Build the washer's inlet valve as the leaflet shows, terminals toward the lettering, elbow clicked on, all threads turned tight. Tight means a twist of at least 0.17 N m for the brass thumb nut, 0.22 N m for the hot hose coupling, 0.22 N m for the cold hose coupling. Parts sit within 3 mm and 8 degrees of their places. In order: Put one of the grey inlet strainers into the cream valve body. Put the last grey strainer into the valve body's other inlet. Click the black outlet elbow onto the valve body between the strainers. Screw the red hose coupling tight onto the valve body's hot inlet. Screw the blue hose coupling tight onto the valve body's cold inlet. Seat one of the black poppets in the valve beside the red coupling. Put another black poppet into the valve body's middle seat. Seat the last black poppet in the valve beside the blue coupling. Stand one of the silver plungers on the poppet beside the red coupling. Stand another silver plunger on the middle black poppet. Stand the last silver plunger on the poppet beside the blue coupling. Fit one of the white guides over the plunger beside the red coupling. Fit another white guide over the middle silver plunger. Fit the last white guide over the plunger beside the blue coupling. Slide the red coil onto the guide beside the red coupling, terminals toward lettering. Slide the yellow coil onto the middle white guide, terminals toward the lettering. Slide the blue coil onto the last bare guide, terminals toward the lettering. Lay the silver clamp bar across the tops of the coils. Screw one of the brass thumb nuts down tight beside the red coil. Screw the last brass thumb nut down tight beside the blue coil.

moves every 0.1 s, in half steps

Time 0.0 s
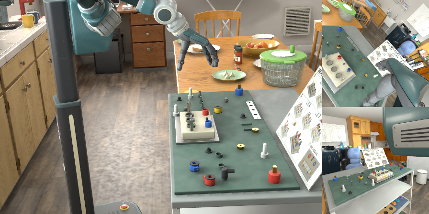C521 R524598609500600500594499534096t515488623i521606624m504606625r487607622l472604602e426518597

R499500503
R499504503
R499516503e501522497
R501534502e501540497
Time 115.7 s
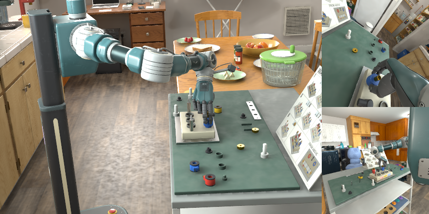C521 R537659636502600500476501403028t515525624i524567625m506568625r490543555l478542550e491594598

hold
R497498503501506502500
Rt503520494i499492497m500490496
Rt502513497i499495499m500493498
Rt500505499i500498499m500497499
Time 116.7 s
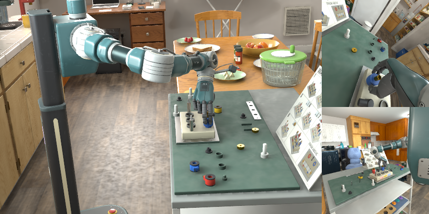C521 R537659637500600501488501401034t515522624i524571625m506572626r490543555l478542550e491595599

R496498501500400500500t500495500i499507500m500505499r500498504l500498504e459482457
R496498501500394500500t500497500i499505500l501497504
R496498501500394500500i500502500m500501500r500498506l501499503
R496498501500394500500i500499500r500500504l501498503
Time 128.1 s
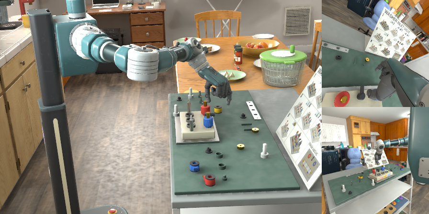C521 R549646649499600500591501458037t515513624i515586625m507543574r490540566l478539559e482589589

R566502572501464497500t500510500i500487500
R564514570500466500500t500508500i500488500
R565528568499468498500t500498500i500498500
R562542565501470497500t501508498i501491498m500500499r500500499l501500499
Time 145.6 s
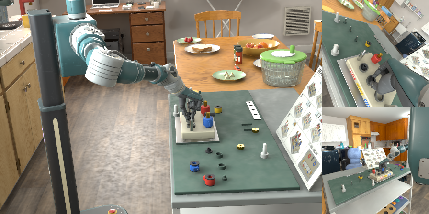C521 R520661651503600503587496550002t515534624i516558626m507545563r490543556l478542551e452587574

Rt503513496
hold
Rt503509497i501491497
Rt501503499i500497499
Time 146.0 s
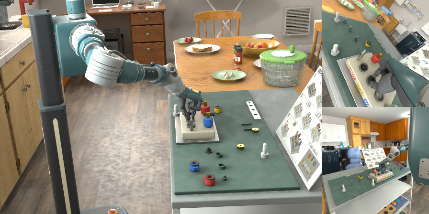C521 R520661651503600503587496550002t516534624i516558626m507545563r490543556l478542551e452587574

Rt500499500i500501500
Rt499499500i500501500
Rt499498500i500502500
Rt500498500i500502500
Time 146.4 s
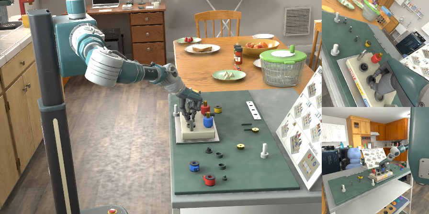C521 R520661651503600503587496550005t516532625i516560626m507545563r490543556l478542551e452587574

Rt500495500i499507500m500500502r500499501l500499501
Rt500493500i499509499r500500503l500500503
R499498503t499495500i499507499m500499507r500499504l500499504
R497486503i500503500m500499504r500497504l501498506
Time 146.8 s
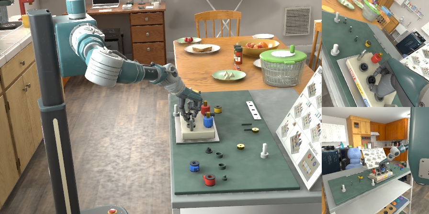C521 R520661651502600503587496550015t515526625i515568625m507544566r490542559l478542553e452587574

R498472501m499500506r500498505
R502448487m499500505r500499505l500499502
R506432470m500500505l500500502e458498490
R513434442498500501500r500500502e443498491
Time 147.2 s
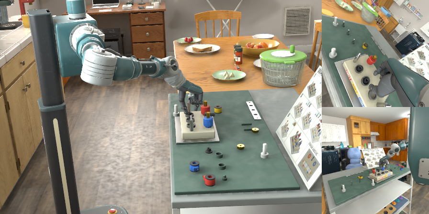C521 R521651648503600503587496550016t515525625i516569626m506544573r490540565l478540558e446586573

R521450418r500500501e442496491
R526474401r500500501e449498493
R526492397499500503500l501499501
R528510396
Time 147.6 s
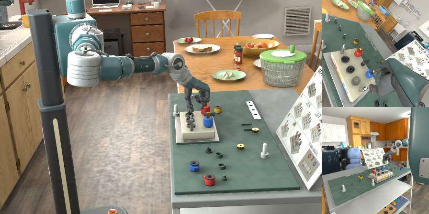C521 R526645629502600502587497550016t515525625i516569626m507544574r490540566l478539559e436585571

R527526399
R525544406498500501500
R521560416
R515568437
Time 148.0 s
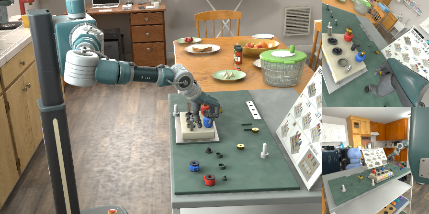C521 R532653608501600502587499550016t515525625i516569626m507544574r490540566l479539560e436585571

R509566461497500499500e519510500
R504550482e518510502
R501530496e513506500
R497514503
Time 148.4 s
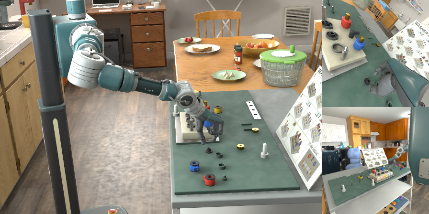C521 R534665602501600501587499550016t515525625i516569626m507544574r490540566l479539560e439586572

hold
hold
R498498501
hold
hold
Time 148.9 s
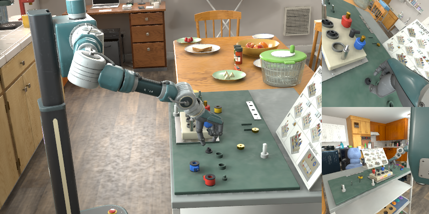C521 R534665603501600501587499549016t515525625i516569626m507544574r490540566l479539560e439586572

R499498503
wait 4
R499498504
hold
hold
hold
R499506503
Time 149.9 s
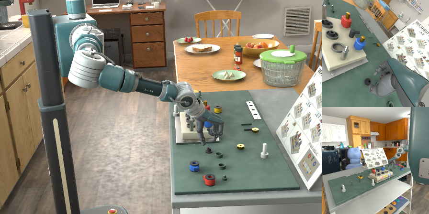C521 R534665603501600501587499550016t515525625i516569626m507544574r490540566l479539560e439586572

R498516505
R497520503
R499520503
R499518503
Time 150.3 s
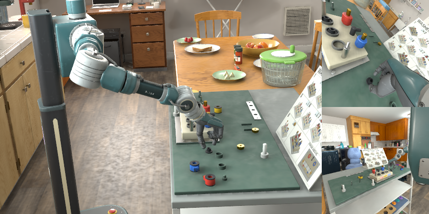C521 R534669603501600501587499549016t515525625i516569626m507544574r490540566l479539560e441586572

R499516503
R499512503
R496508501
R496504501
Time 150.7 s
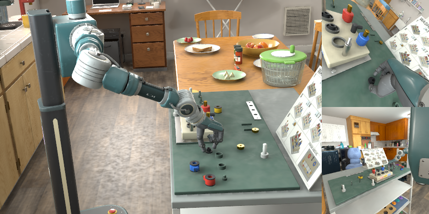C521 R534672603501600501587499550016t515525625i516569626m507544574r490540566l479539560e442586572

hold
hold
hold
Rt501506500i500493500
hold
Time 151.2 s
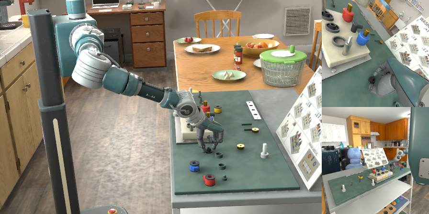C521 R534672603501600501587499549012t515528625i515566626m507544574r490540566l479539560e442586572

Rt500505500i500493500
Rt500505500i501493500
Rt500505500i501493500
Rt500505500i501493500
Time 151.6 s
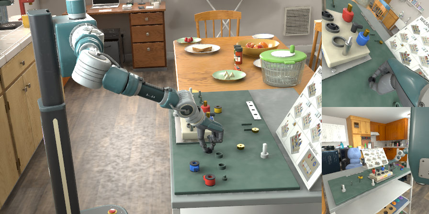C521 R534672603501600501587499549004t515533625i516559627m507544574r490540566l479539560e442586572

Rt500503499i500495498
Rt500507497i501491496m500500499r500500498l500501498
Rt501512496i502488495m500500497r500500497l500500497
Rt501513496l501500497
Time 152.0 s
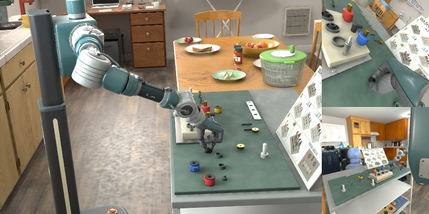C521 R534672603501600501587499549003t515533624i516557625m507544572r490540564l479539558e442586572

R499492503t502513496m500500497r500500497l501500497
R499480503m500500497r500500497
R497458503m500500497r500500497l500500498
R498434505t502511497i501488496m500500497r500500497l500500498
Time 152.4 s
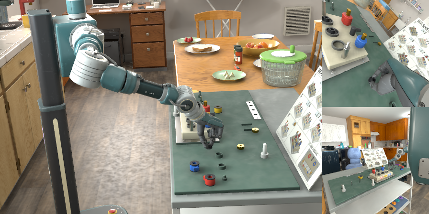C521 R534666603501600501587499549002t515534624i516557626m507544568r490540561l479539555e441586572

R493416515
R486410533i502488496m500500497r500501497l500501498e469500496
R477416555e474502499
R472426576502500499500
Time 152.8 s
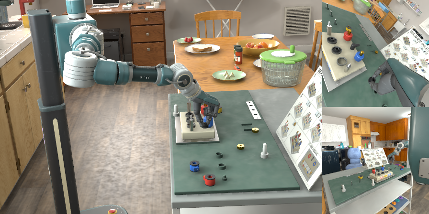C521 R531649611502600501587498549002t515533624i516557626m507544565r491541558l479540553e434585571

R464448590m500501497r499501499l500501499
R462470601502500499500
R461488599501500497500
R465496591t503512497r500501499l500501499e515502501
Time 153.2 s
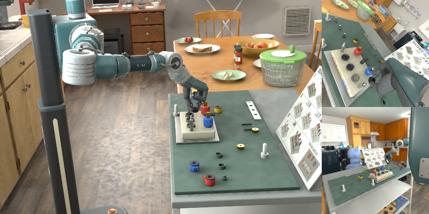C521 R523643631503600501587497549003t515533624i516557626m507545563r490541557l478541552e434584571

R472508570502500499500e515508499
R483526542
R492544520
R496560508
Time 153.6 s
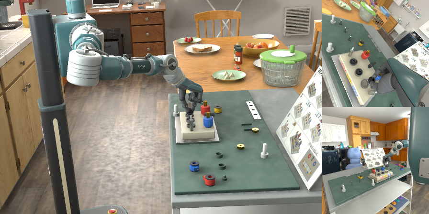C521 R520650639503600502587497549003t515533625i516557626m507545563r490542556l478542551e437585572

R499556503
R498540501
R497522503
hold
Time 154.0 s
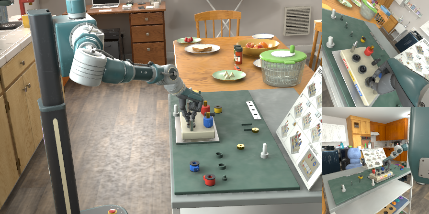C521 R520657639503600502587497549003t516533625i516557626m507545563r490542556l478542551e440585572

hold
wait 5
R500502500
R502506499
R500508500
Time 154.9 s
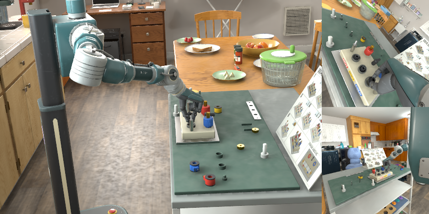C521 R521658638503600502587496549003t516533625i516557626m507545563r490542556l478542551e440585572

R498508501
R496510501
R499512503
R499510503
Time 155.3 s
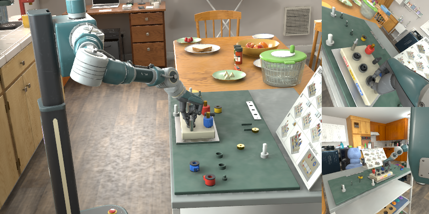C521 R520660638503600502587497549003t516533625i516557626m507545563r490542556l478542551e441585572

R499508503
hold
hold
hold
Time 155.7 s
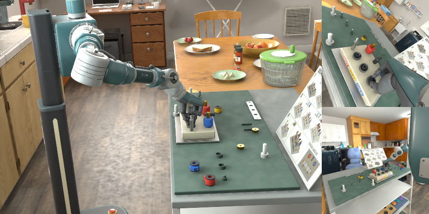C521 R521661638503600502587496549003t515533625i516557626m507545563r490542556l478542551e442585572

Rt501506498i500494498
Rt500501500i500499500
Rt500499500i500501500
Rt500498500i500501500
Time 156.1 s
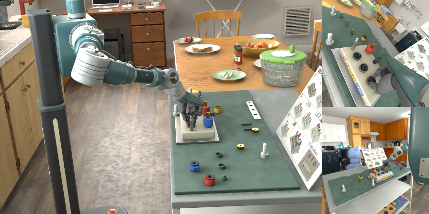C521 R521661638503600502587496549004t515533625i516559626m507545563r490542556l478542551e442585572

Rt500497500i500502499
Rt500496500i500502499
Rt500492500i499507499m500499504r500500503l501498502
R496500501t500492500i499506500r500499504l500499503
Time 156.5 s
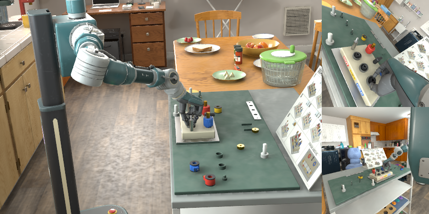C521 R521661638503600502587497549011t515528624i516564625m507544565r490542558l478541552e442585572

R499488503t500496500i499504500m499499508r500497505l501498506
R500472506t500501500m499500505r500499506l500499504
R503452525t500503500i500499500m500501504
R508438546m500500502r500501503l500500502
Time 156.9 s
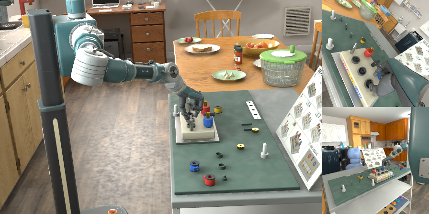C521 R521654641503600502587496549013t515527624i515566625m506544571r490540564l478540557e441585572

R516446573m500500502r500500502
R521464592m500500502
R526482606498500501500m500500502l500500501
R526494608m500500502
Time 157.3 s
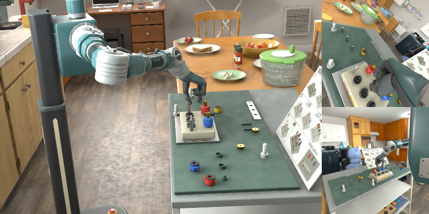C521 R526648660502600502587497549012t515528624i515565625m506544573r490540566l478539559e458587576

R524500608
R522500609501500502500l501500501
R522500609e604508569
R524502608498500501500e598506577
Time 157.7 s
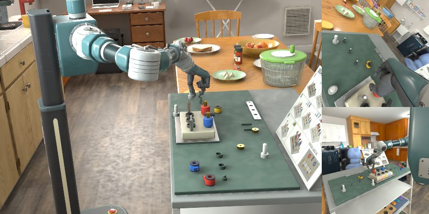C521 R531648683501600501587499549012t515528624i515565625m506544574r490540566l479539559e481590589

R523512604e590506584
R522528601
R518546585500500500500
R514554567
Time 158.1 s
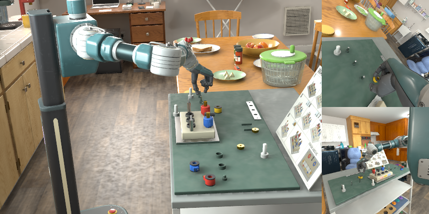C521 R536655702500600500587500549012t515528624i515565625m506544574r490540566l479539560e498592607

R506546540
R500530519
R498514505
hold
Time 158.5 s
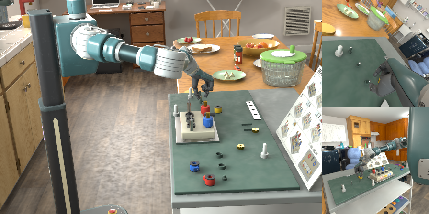C521 R537661706500600501587500549012t515528624i515565625m506544574r490540566l479539560e501596612

hold
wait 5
R497498499
hold
hold
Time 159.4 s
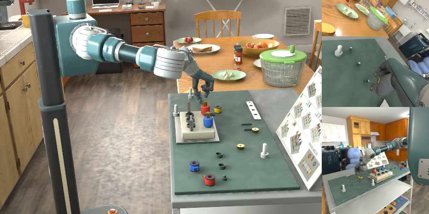C521 R537661706500600501587500549012t515528624i515565625m506544574r490540566l479539560e501596612

hold
R497510503t500502500i500498500
R497518503t500506499i500494499m500500499r500500499l500500499
R497524503t500501500i500499500m500500501r500500501l500499500
R496524501
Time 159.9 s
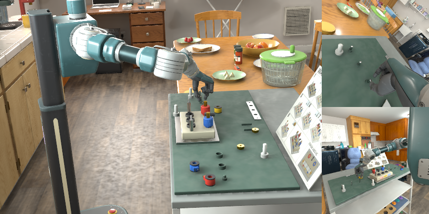C521 R537664706500600501587500549006t515531624i515562625m506544574r490540565l479539559e501598613

R496524501m500500501r500500501l500500501
R498520501
R498514501
R498508501
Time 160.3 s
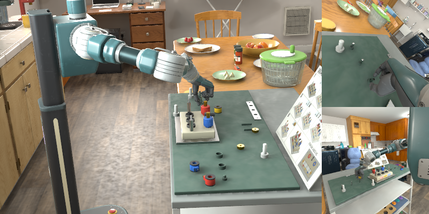C521 R537668706500600501587500549009t515529624i515564625m507544575r490540566l479539560e501600613

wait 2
R496500501
hold
Rt500503500i500498500
Rt500505500i500495500
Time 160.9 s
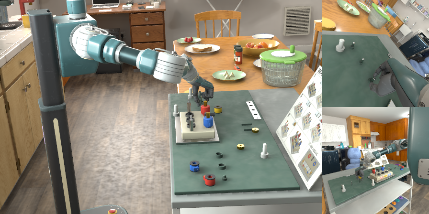C521 R537669706500600501587500549009t515530624i515564625m507544575r490540566l479539560e501601613

hold
Rt500504500i501495500
Rt500504500i501495500
Rt500504500i501495500
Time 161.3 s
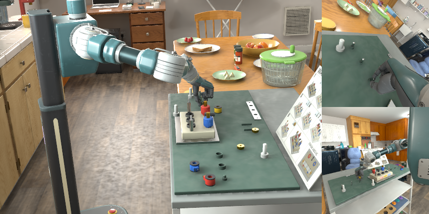C521 R537669706500600501587500549000t515535624i516557626m506544575r490540566l479539560e501601613

Rt499504500i500495500
Rt500502499i500497499
Rt501506498i501493497m500500498r500500498l500500498
Rt501508497i501492496m500500497r500500497l501500497
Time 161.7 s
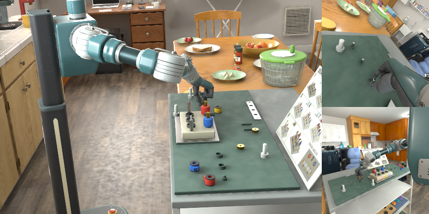C521 R537669706500600501587499549000t515536624i516555626m506544574r490540566l479539560e501601613

R498496501m500500497r500500497
R498486501t501509497i501492497m500500497r500500497l501501497e502486499
R498470501m500500497r500500497
R498446501t501508498m500500497r500500497l500500498
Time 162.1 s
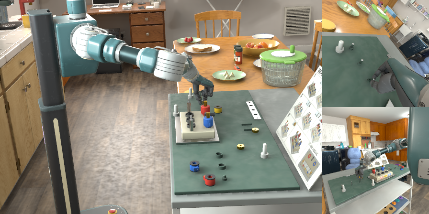C521 R537666706500600501587499549000t515537624i516555625m507544570r490540562l479540556e501598613

R495424498m500500497r500500497l500500498
R489410481
R481410460m500500497r500501497l500501498
R472424436
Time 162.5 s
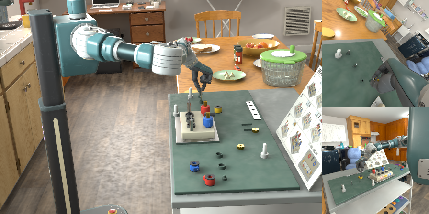C521 R535649702500600501587499549000t515537624i516555625m507544567r490540559l479540553e498591607

R464442417499500498500m500500497l500501498
R459464404501500497500m500500497r499501498
R455482399
R455494399
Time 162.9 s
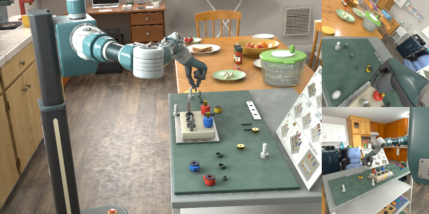C521 R527641682502600502587497549000t515537624i516555625m507544564r490541557l478541552e481588589

R459500404500500500500m500501499r500502499l500501499
R466510423
R474522446499500498500
R486540473
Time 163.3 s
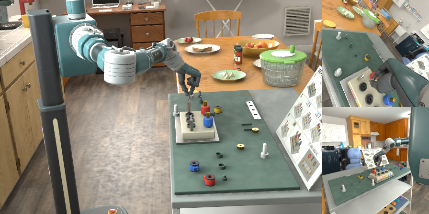C521 R520643665503600502587496549000t515537624i516555625m507545563r490543556l478542551e462587578

R495554491500500500500
R500548500
R498532501
R496514501
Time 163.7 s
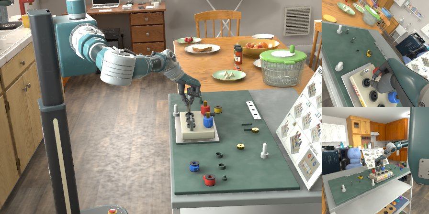C521 R520652664503600502587497549000t515537624i516555625m507545563r490543556l478542551e462588578

hold
hold
hold
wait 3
R501502502498500505500
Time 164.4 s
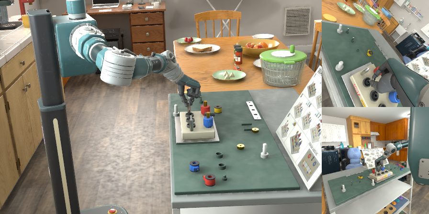C521 R520653664502600502587497549000t515537624i516555625m507545563r490543556l478542551e462588578

R503504503495500508500
R503506503
R499508503499500503500
R496510501
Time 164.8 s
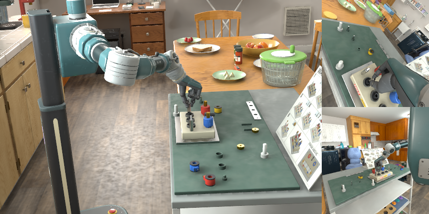C521 R520655664498600500587501549000t515537624i516555625m507545563r490543556l478542551e464589579

R496510501
R498510501
R498510501
R498508501
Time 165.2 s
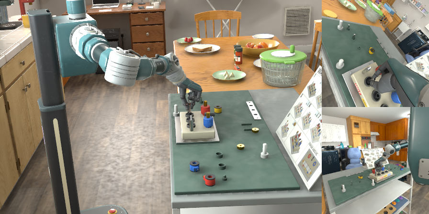C521 R521657664498600500587501549000t515537624i516555625m507545563r490543556l478542551e465589579

R496506501
R496504501
hold
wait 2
Rt500504499i500496499
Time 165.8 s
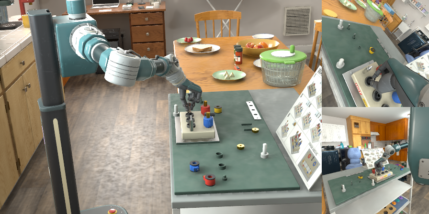C521 R520658664499600500587501549000t515537624i516555625m507545563r490543556l478542551e465589579

Rt501500500i500499500
Rt500499500i500501500
Rt500498500i500501500
Rt500498500i500502500
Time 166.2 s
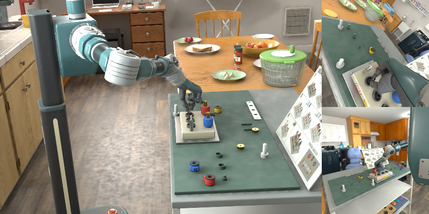C521 R520658664498600500587501549000t515536624i516557626m507545563r490543556l478542551e465589579

R499496503t500497500i500503500
R499486503t500495500i499506500m500499504r500498504l500498503
R499472503t500495500i499506500l500499503
R498452505m500499508r500498507l500499503
